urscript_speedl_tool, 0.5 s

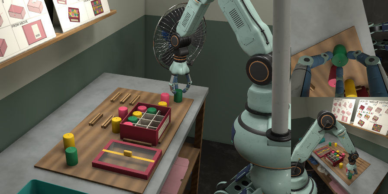R 163 703 1539, 0 100 0, 25 0 -97, 39, tips 0 -26 147, 24 14 147, -24 14 147. Base. Camera 776, 0 44 90, 100 0 0

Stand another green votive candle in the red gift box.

speedl(in_tool([-0.001, 0.001, -0.034, 0.00, 0.00, 0.00]), a=5)
rq_move(216)
set_thumb([0.000, 0.012, -0.006])
set_index([-0.019, -0.011, -0.009])
set_middle([0.017, -0.010, -0.008])
set_base([0.000, 0.000, 0.000])
